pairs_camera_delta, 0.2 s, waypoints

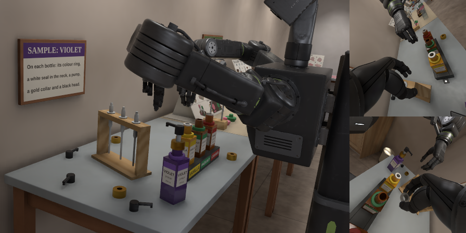R 48 -47 1183, -11 96 24, -48 17 -86, 21, tips 13 22 104, 20 56 105, 5 56 105, -8 35 49, -18 34 45. L -51 -33 1016, -9 97 24, -1 24 -97, 37, tips 12 -15 104, 20 -64 106, 6 -64 105, -9 -34 55, -18 -33 50. Base. Camera 1249, 9 -97 -24

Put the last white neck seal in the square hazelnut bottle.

R: position x=+38 y=+21 z=-5 rotation rx=-0.1 ry=-2.7 rz=-1.7 grip=-15 thumb thumb_x=+0 thumb_y=+5 thumb_z=-1 index index_x=+0 index_y=-3 index_z=-1 middle middle_x=+0 middle_y=-3 middle_z=-1 ring ring_x=+0 ring_y=+0 ring_z=+0 little little_x=+0 little_y=+0 little_z=+0 | L: position x=-1 y=+0 z=-1 rotation rx=+0.0 ry=+0.2 rz=+0.1 grip=-1 thumb thumb_x=+0 thumb_y=+0 thumb_z=+0 index index_x=+0 index_y=+0 index_z=+0 ring ring_x=+1 ring_y=+0 ring_z=-1 little little_x=+0 little_y=+0 little_z=+0 | base forward=+0 left=+0 turn_left=+0.0
